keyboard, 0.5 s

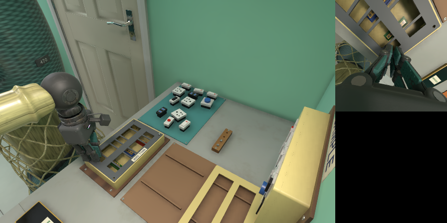R -248 482 388, 2 100 0, -9 0 -100, 7. Camera 1321, -2 64 77, 100 4 0

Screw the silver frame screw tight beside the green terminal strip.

> a10 s12 e56 x7
